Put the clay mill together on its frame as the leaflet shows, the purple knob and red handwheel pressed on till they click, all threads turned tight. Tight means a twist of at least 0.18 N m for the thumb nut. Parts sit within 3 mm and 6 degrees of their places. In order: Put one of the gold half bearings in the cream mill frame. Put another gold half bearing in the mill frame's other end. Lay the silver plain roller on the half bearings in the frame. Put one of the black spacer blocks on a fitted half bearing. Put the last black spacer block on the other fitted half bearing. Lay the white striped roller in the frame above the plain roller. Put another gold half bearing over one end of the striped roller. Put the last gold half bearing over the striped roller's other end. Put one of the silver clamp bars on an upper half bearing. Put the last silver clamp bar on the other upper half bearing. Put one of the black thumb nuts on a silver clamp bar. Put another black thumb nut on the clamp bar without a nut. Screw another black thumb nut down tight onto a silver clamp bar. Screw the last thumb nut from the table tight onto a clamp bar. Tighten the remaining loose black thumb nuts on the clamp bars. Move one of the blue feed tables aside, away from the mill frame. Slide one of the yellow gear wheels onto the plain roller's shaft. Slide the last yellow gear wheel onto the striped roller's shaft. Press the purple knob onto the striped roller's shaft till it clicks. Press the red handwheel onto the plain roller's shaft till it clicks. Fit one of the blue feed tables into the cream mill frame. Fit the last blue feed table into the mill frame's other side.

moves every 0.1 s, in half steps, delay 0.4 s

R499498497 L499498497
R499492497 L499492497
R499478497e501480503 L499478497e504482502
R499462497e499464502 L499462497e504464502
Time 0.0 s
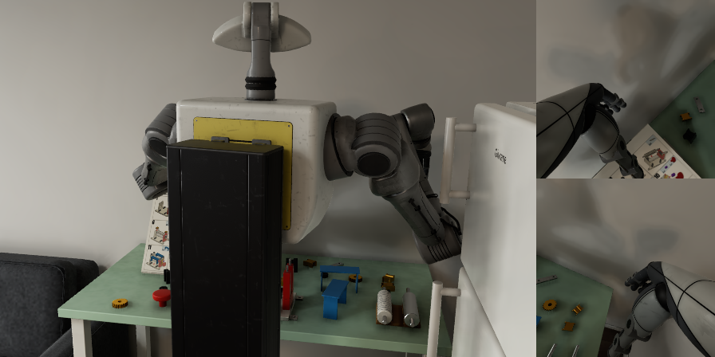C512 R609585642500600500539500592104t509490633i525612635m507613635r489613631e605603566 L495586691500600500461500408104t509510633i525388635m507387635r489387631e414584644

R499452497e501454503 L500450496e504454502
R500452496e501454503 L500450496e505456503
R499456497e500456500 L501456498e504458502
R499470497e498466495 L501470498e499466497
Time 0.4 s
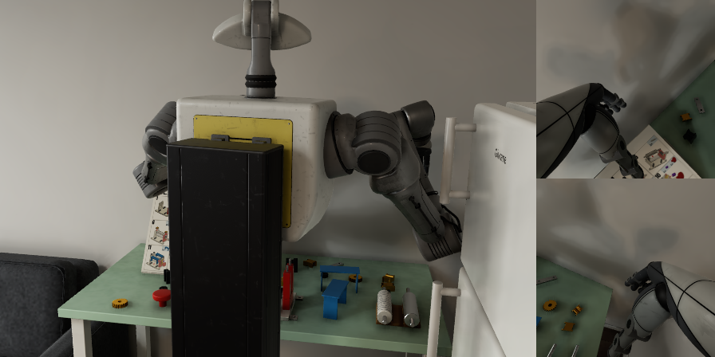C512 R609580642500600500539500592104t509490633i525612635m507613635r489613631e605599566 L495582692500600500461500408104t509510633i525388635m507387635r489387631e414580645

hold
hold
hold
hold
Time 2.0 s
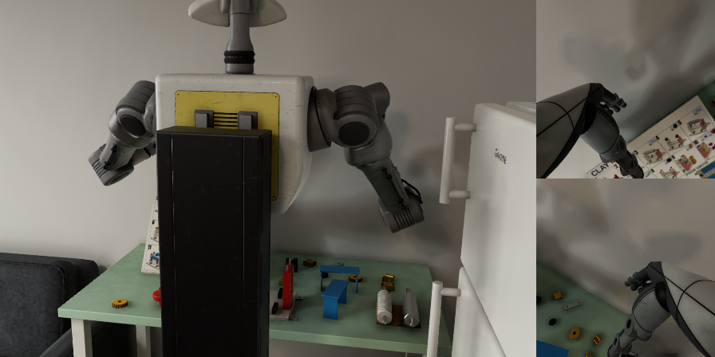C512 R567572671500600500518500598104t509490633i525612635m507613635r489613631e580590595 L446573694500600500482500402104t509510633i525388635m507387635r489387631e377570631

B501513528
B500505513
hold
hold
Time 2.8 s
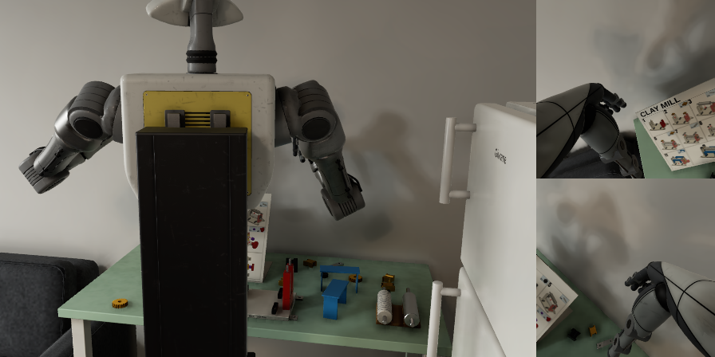C512 R527572687500600500499500600104t509490633i525612635m507613635r489613631e553590615 L403573687500600500501500400104t509510633i525388635m507387635r489387631e347570612

hold
hold
R517516493500494500500t500501500i500499500m500498500r500498500e530502482
R532534488500488500500t501505501i500495501m500495500r500495500e563506459
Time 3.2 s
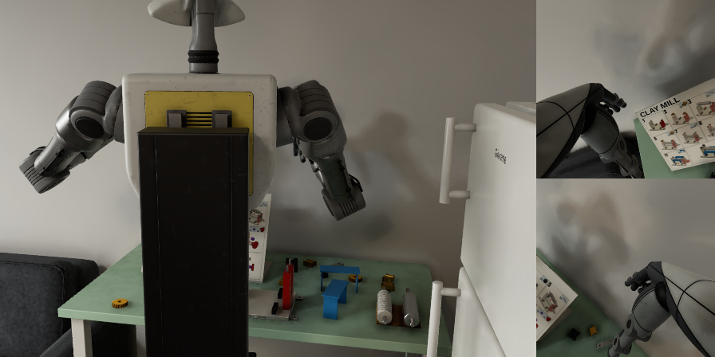C512 R526572687500600500499500600104t509490633i525612635m507613635r489613631e553590615 L402573687500600500501500400104t509510633i525388635m507387635r489387631e347570611

R551554482500484500500t501508500i500492500m500492500r500492500e590506437
R561566479502480501500t502509500i500491500m500490500r500490500e585512423
R570576476501476503500t502510500i500491500m500490500r500490500
R570580476501474503500t502510500i500490500m500489500r500490500
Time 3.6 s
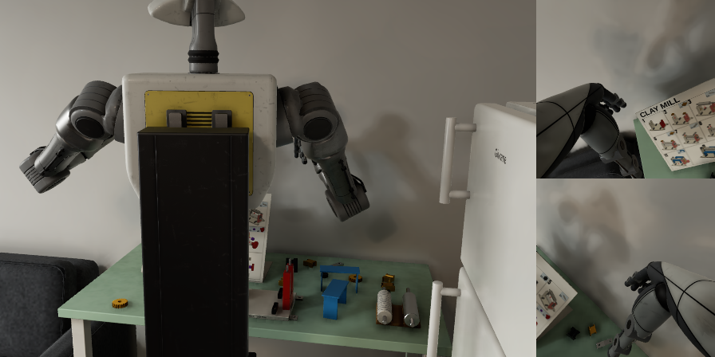C512 R528574686501600500496500600104t509491633i525611635m506611635r489612631e556590614 L403573687500600500501500400104t509510633i525388635m507387635r489387631e347570612

R571582477500474500500t502510500i500489500m500489500r500490500
R570580476500474500500t502510500i500490500m500489500r500489500
R570580476502476501500t502510500i500490500m500490500r500489500
R571582477502476501500t500505500i500497500m500499500r500494500
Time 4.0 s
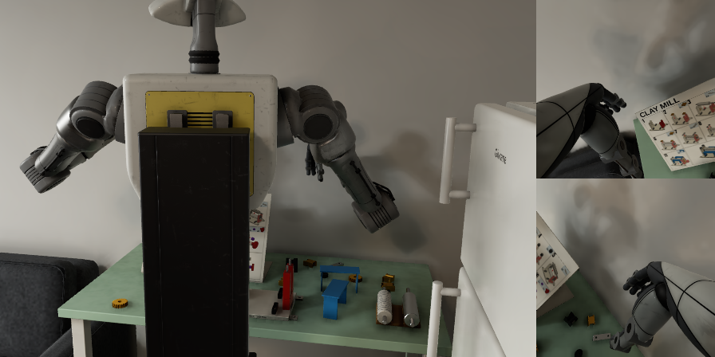C512 R541589682500600500480500598079t511503634i525599636m506599635r489599631e572593598 L403573687500600500501500400104t509510633i525388635m507387635r489387631e347570612

R569580478500474500500t501518498i499490499m500495499r500497500
R569580478500474500500t500499500i500498500m500497500r500499500
R569580478500476500500t500499500m500499500
R570580476502476501500m500500501e514494474
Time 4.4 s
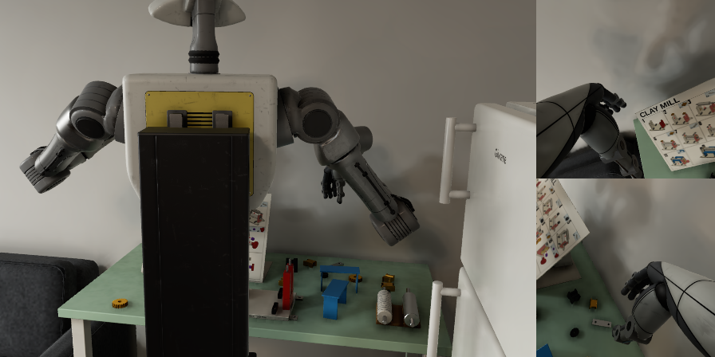C512 R556607678500600500462500592053t513516634i525585636m506585635r489585631e581596581 L403573687500600500501500400104t509510633i525388635m507387635r489387631e347570612

R568578475503474499500e511494483
R567578477501474498500m500499500
R569578478500476500500
R569578478500476500500
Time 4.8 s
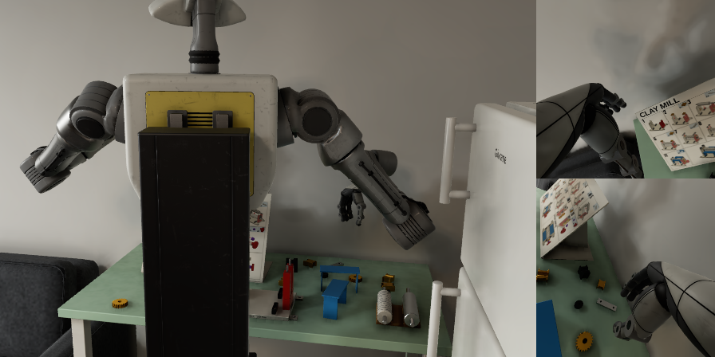C512 R571625674500600499445500583047t514519634i525582636m506584635r489584631e587594570 L403573687500600500501500400104t509510633i525388635m507387635r489387631e347570612

R568578480501476498500
R563574480501476498500
R548564483501480498500
R532552488501486498500
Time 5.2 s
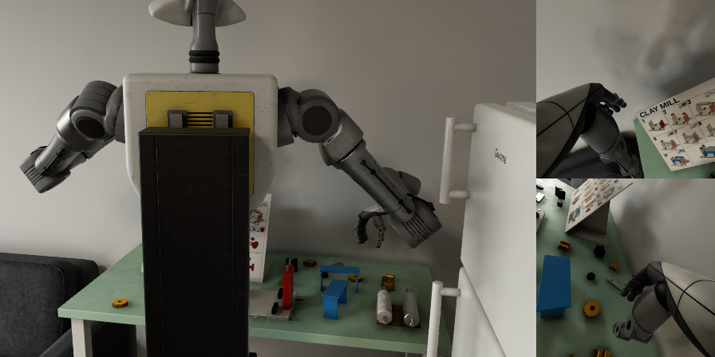C512 R588645669499600500428499569047t514519634i525583636m506583635r489584631e591591568 L403573687500600500501500400104t509510633i525388635m507387635r489387631e347570612

R515540492
R505528496
R499514497499500497500
R499502497
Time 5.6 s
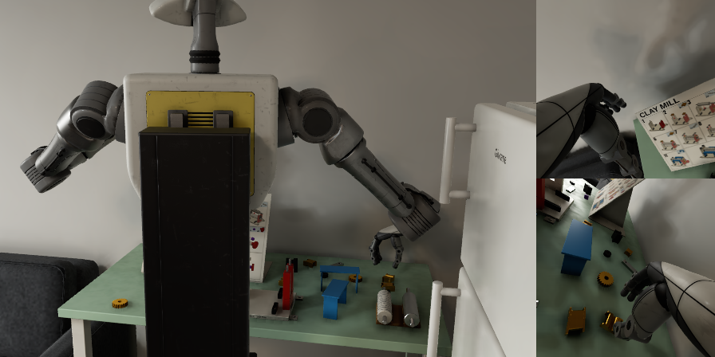C512 R599660666499600500419499558047t514519634i525583636m506583635r489584631e591590575 L403573687500600500501500400104t509510633i525388635m507387635r489387631e347570612

hold
hold
hold
hold
